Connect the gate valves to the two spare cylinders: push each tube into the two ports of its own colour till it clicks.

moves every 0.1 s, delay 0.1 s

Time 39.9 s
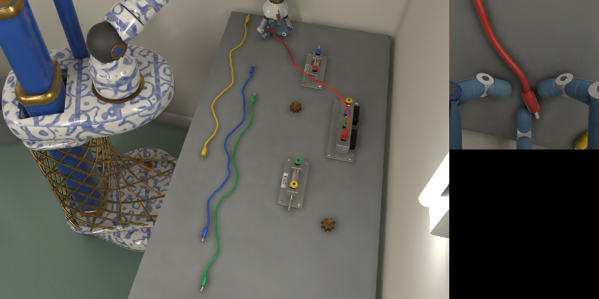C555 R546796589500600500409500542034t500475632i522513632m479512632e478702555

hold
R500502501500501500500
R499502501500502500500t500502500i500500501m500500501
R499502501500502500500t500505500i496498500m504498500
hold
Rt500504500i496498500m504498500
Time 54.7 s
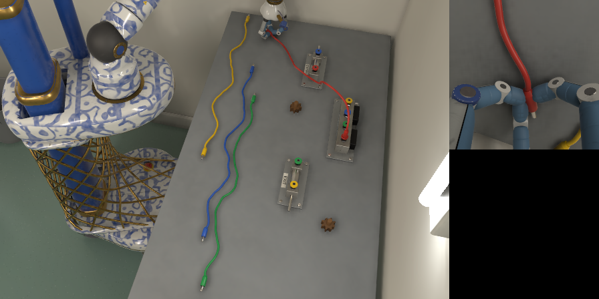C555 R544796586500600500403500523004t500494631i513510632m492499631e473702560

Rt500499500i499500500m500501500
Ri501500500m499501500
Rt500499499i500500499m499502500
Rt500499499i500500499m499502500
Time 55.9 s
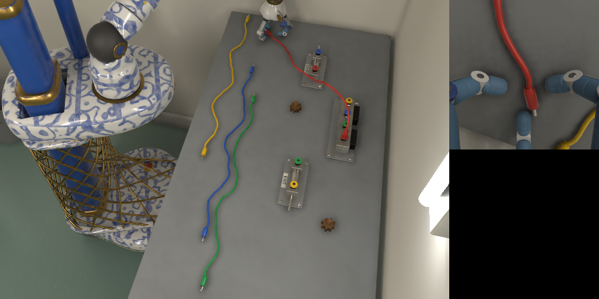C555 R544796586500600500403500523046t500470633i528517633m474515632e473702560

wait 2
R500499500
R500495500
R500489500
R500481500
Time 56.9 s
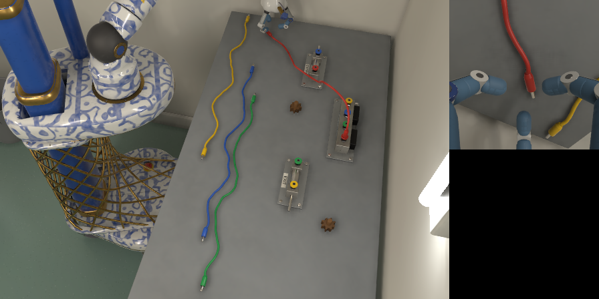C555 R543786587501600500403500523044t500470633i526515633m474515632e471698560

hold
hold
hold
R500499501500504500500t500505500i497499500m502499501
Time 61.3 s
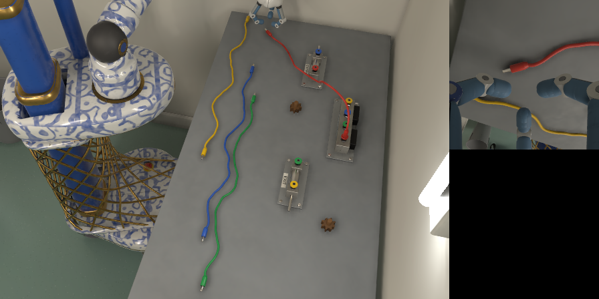C555 R540780584500600500465500406033t500476633i521512633m479512632e460709573

R501505500500536499500
R501506501500535500500
R502507502500535500500
R503509502499531500500
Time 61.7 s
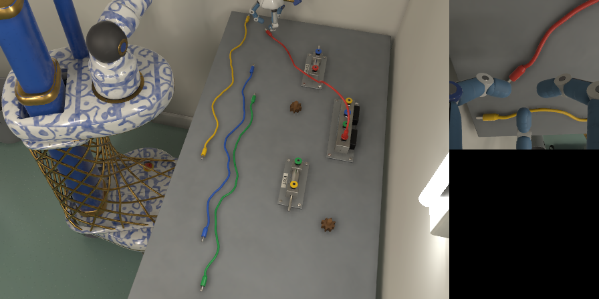C555 R540782584500600500423500436033t500476633i521512633m479512632e460712574

R503510502499526500500e504512500
R503509502500518500500
R502507502500512499500
hold
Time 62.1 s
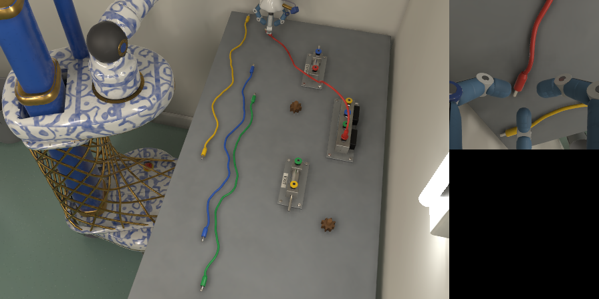C555 R542787585499600499406499465033t500476633i521512633m479512632e462716574

R500501501
R500500500501500500500
hold
hold
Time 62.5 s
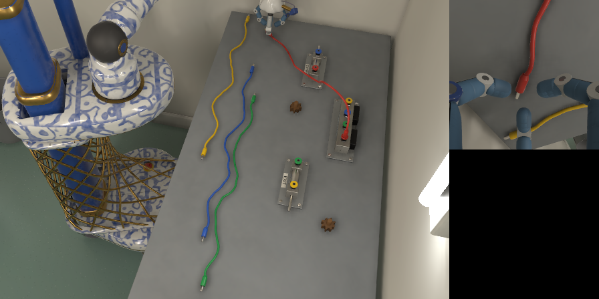C555 R542787585500600500405500468033t500476633i521512633m479512632e462717574

R500505498500498500500
R499512497500497500500
R499518496500496500500
R499520496500496500500
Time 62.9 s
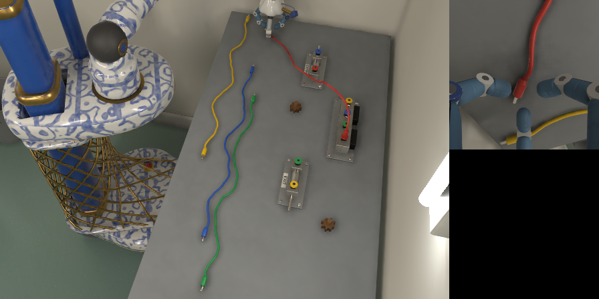C555 R541790585500600500406500465033t500476633i521512633m479512632e462717574

R500516497
R500509499
hold
hold
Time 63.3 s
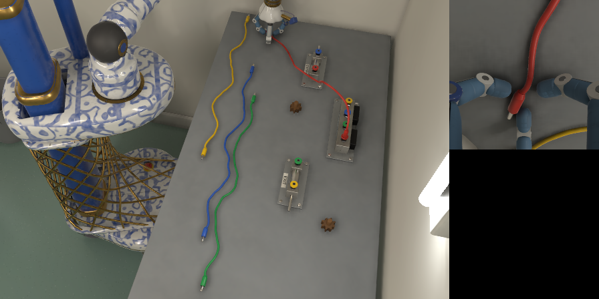C555 R541796584500600500407500462033t500476633i521512633m479512632e462720574

hold
R500500499
R500501500
R499502501
R498503502t500504500i497499500m502499500
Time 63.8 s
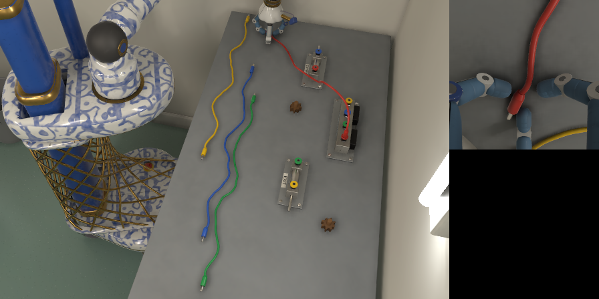C555 R541796584500600500407500463032t500476632i521512633m479512632e462720574

Rt500506500i496498500m504498500
Ri496498500
R499503500i496498501m504498501
Rt500502501i496498501
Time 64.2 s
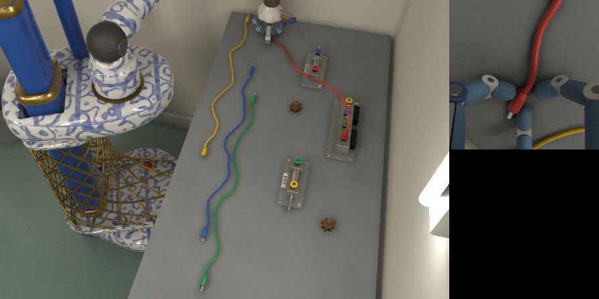C555 R541796584500600500407500462023t500481632i517510632m482510632e462720574

Rt500502501i496498501m503498501
Rt500498501i496498501m504498501
Ri496498500m499500500
Ri496497500
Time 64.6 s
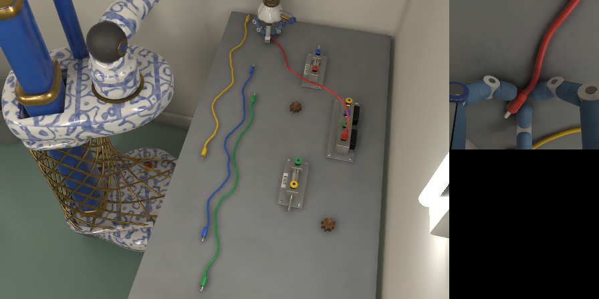C555 R541796584500600500407500462018t500482632i514508633m486508632e461720575

Ri496497500
Ri496498501
Ri496498501
Ri496498501
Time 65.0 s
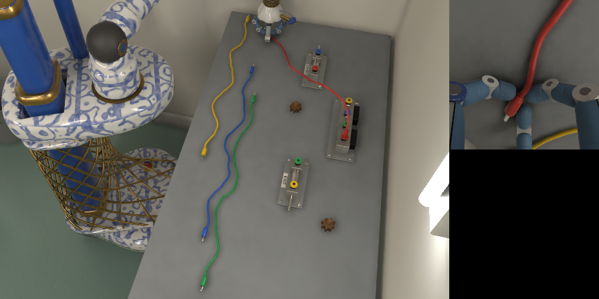C555 R541796584500600500407500462016t500481632i509505632m484509632e461720575

Ri496498501
Ri496497501
Ri496497501
Ri496497501
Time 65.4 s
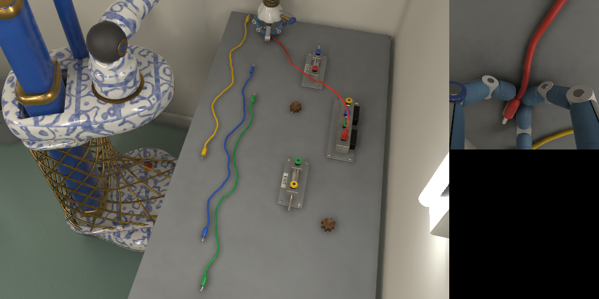C555 R541796584500600500407500462012t500481632i504503632m484509632e461720575

Rt500500501i499499501
Rt500506498i495496495m507496497
Rt500512494i488493488m514492491
Rt500515491i484490483m518490486
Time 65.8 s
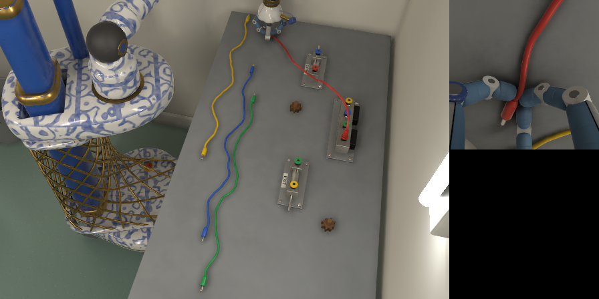C555 R541797584500600500407500462007t500483631i501501631m487507631e461720575

Rt500513492i484490484m514492489
Rt500513493
Rt500511495i485491488m511493492
Rt500512493i484490485m513492490
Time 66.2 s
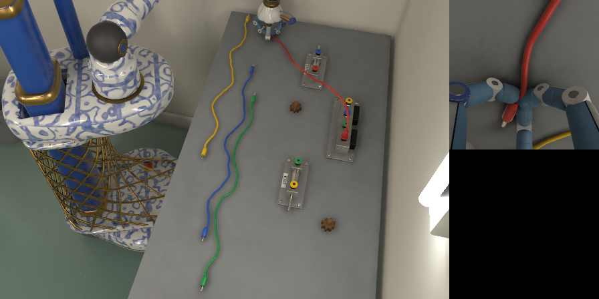C555 R541797584500600500407500462001t500486630i501501630m491506629e461720575

Rt500512493i483490485
Rt500513492m514492489
hold
hold
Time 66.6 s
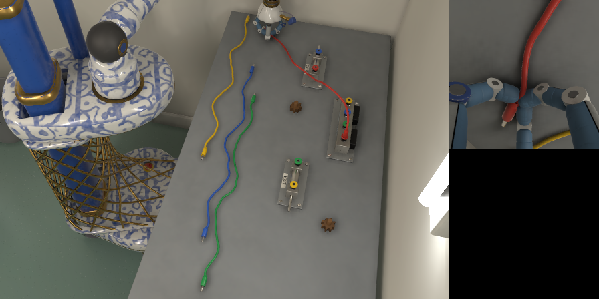C555 R541797584500600500407500462001t500486631i501501630m491506630e461720575

Ri483489484
hold
hold
hold
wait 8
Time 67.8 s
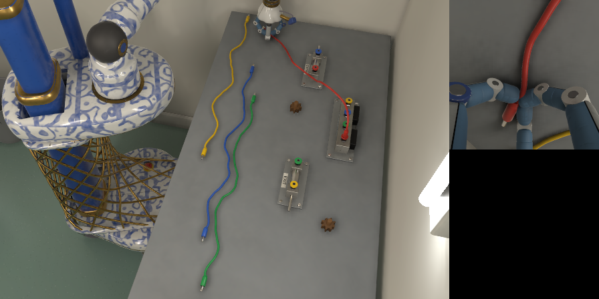C555 R541797584500600500407500462001t500486631i501501631m491506630e461720575

hold
R500500500
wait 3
Rt500513492
Rt500508495i491494491m508495493
Rt500498500i507504499m497501499
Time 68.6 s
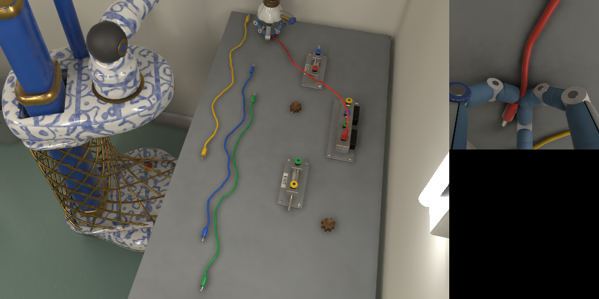C555 R541797584500600500407500463001t500486631i501501631m491506630e461720575

Rt500491501i519510501m489506502
Rt500489502i522511502m488506503
Rt500489503i520509502
Rt500492503i508504502m494503502
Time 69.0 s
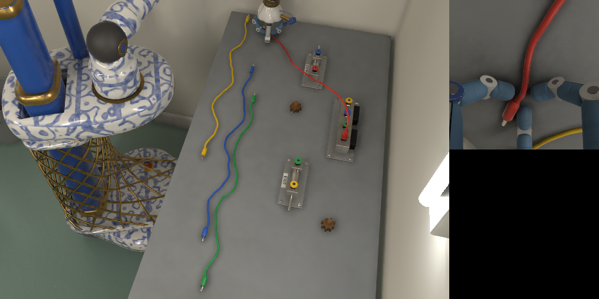C555 R541797584500600500407500462026t500478631i517510632m482510631e461720575

Rt500494502i504502501m496502501
Ri500500501m496502501
hold
Rt500498502
Rt500503500i498499499m502499499
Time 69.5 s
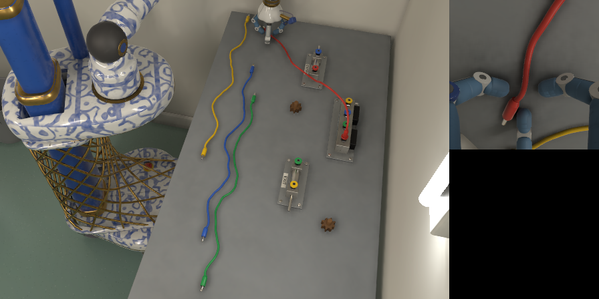C555 R541796584500600500407500462036t500473632i522513632m478513632e461720575

Rt500507498i493496497m507496497
R499502501t500511495i488493493m512493493
R496502507500502500500t500510496i488493493m512493493
R494501512499504500500t500498502i501501503m498501503
R495501510t500494504i501501506m498501506
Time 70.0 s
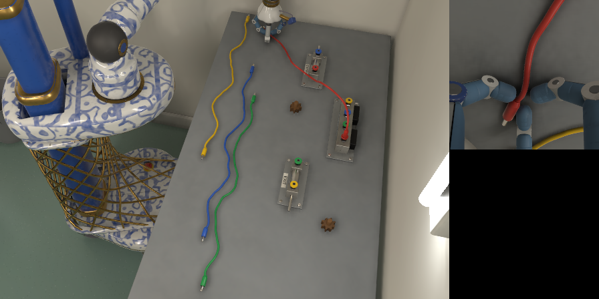C555 R540797585500600500407500463014t500483629i512507627m488507627e461720575

R498500504500501500500m499501506
Ri498499502
Ri496498501m503498501
R500503500m503498501
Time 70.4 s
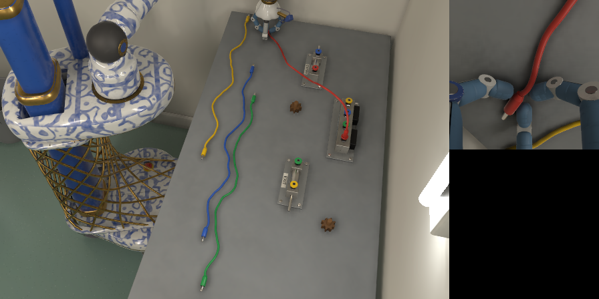C555 R539796588500600499406500466019t500478632i514507632m487508632e460720575

Ri496498501m503498501
Ri496498501m503498501
Ri496498501m503498501
Ri496498501m503498501
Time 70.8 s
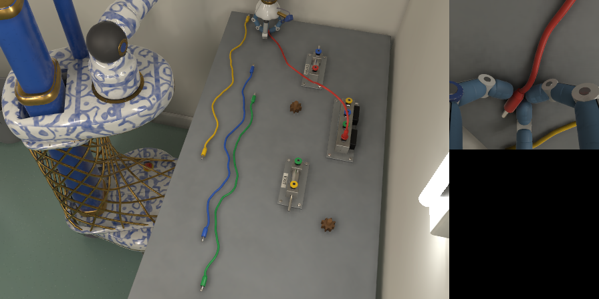C555 R539796588500600499406500466013t500478632i509505632m491506632e460720575

Ri496498501m504498501
Rt500502500i499500500m500499500
Rt500508497i493496494m506496494
Rt500514493i487493487m513493488
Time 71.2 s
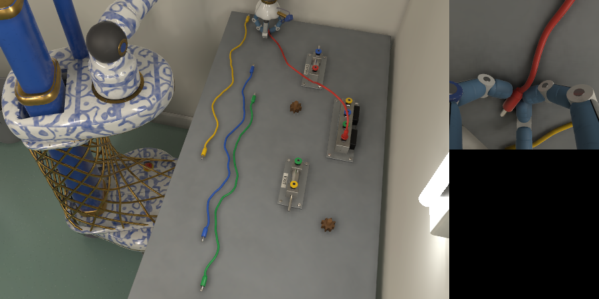C555 R539796588500600499406500466009t500477632i506503633m493504633e460720575

Rt500516491i482490483m518490483
Rm517490485
Rt500514493i483490485
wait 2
R500500500
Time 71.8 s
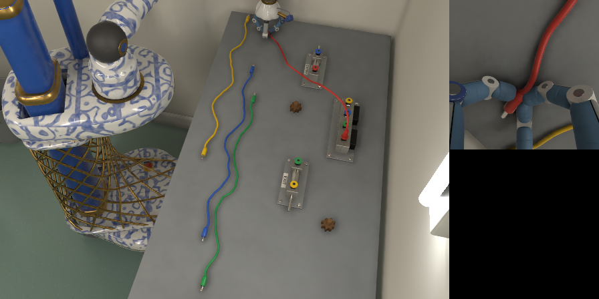C555 R539797588501600500406500466005t500481631i505503631m494504631e460720575

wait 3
Rt500514492i482489484m517489485
Rt500511494i488492488m512492489
Rt500503498i502500497m499500497
Rt500495501i514507501m487507501
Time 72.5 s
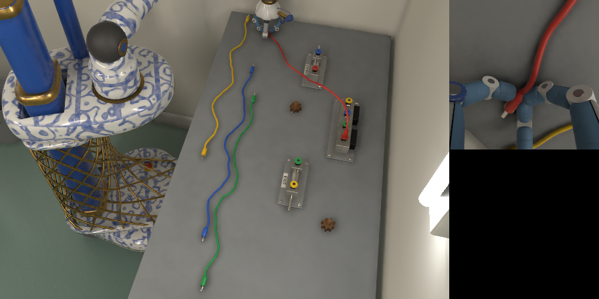C555 R539797588500600499406500466005t500481631i505503631m494504631e460720575

Rt500494502i517509502m484508502
Rt500493502i517509502m484508503
Rt500494502i511506501m490505502
Rm494503501
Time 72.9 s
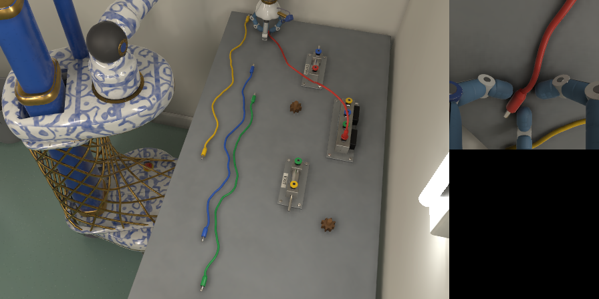C555 R539796588500600500406500466031t500477632i521512632m480512632e460720575

Rt500496501i504502500
Ri502501500
Rt500499501i503501500m497502501
Rt500506499i494497498m505497498
Rt500512495i486492493m512493493
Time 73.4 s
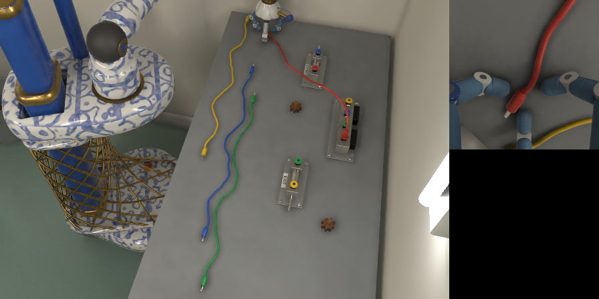C555 R539796588500600500406500466039t500474632i526515632m476514632e460720575

R500501500500501500500t500516492i480489488m519489488
R499501500500507500500t500511494i485491491m514492491
R498501500500514500500t500505499i494496498m506496498
R498501500500512500500t500507498i494496498m504495498
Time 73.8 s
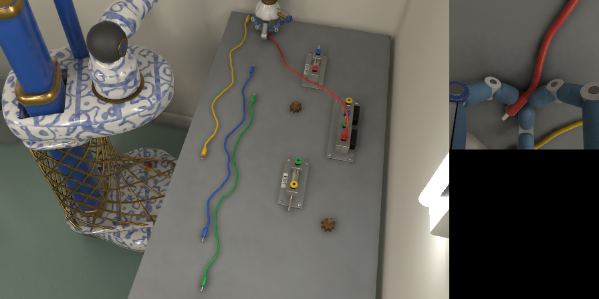C555 R539797588500600500404500472012t500484628i512508626m491509625e460720575

Rt500510496i491494496m507493497
Rt500512495i489493494m508492495
Rt500512495m509491494
Rt500513494i489492492m508490493
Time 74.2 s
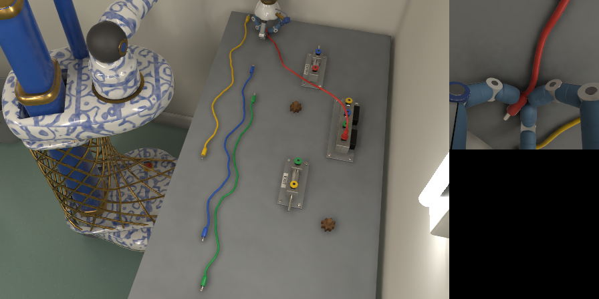C555 R538797588500600500402500480009t500486629i511507628m494510627e460720576

Ri488492492
Rt500513494m507489492
Rm507488492
Rt500513493i487491491
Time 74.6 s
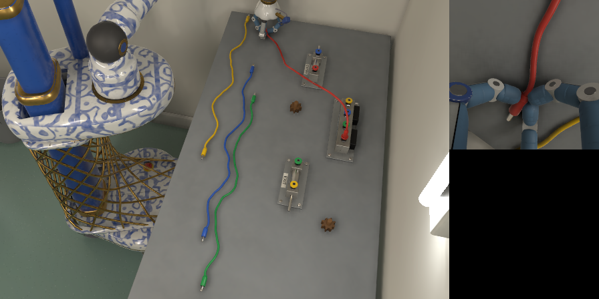C555 R538797588500600500402500480009t500487630i511507628m496510628e460720576

R500498499
R500492499
R501483498499499499500t500514492i486491489m508487490
R502474496497498497500
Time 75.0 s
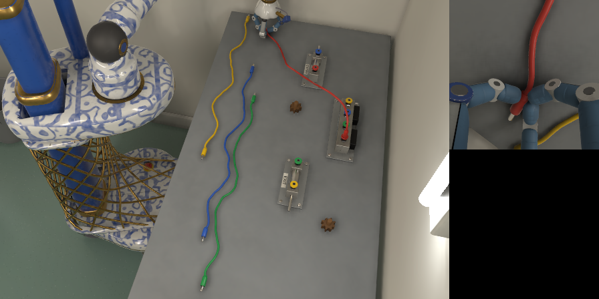C555 R539794588500600499402500480008t500487631i511507630m496511629e460719576

R505471489493495494500e489492504
R509471482488492490500e484496507
R512476475483488485500e477504512
R515481469479485482500
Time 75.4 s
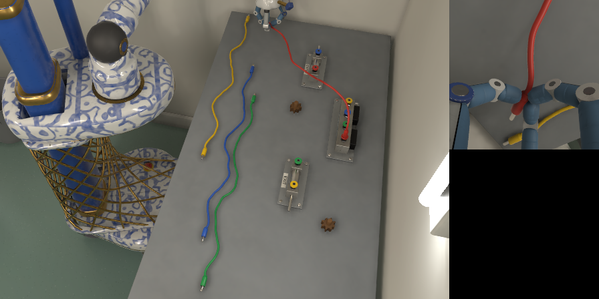C555 R542783582512598487405508471008t500488631i511507630m497511629e455716577

R517485465477483480500
R517486464477483479500
R517485463476483478500
R517485463476483478500e467535510
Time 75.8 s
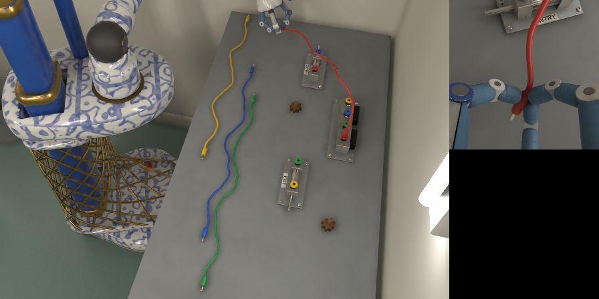C555 R549776567544583465419520445008t500488631i511507630m497511629e443721583

R518486462475482478500e472540506
R519486461475482478500e477538503
R518487461476482478500
R518488462476482478500
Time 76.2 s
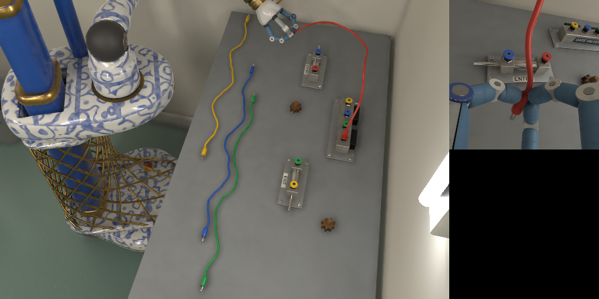C555 R558769551575551457442518421008t500488631i511507630m497511629e431734586

R517488464478485480500
R514491467482488483500
R513493473484489486500e538449491
R518496479486488487500
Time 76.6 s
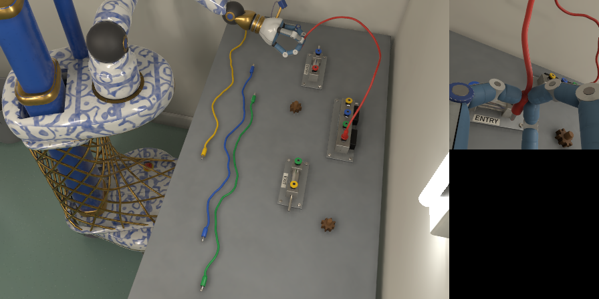C555 R565763536592517463462505408008t500488631i511507630m497511629e435725585

R523502479488490489500
R524508482492493492500
R520511488496496496500
R512510494
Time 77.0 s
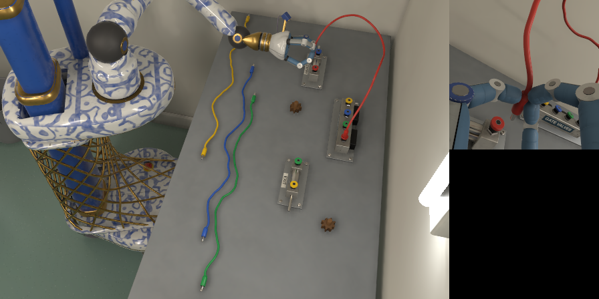C555 R574764528596499474474494404008t500488631i511507630m497511629e450727581

R507508497
R503504499500500499500
hold
hold
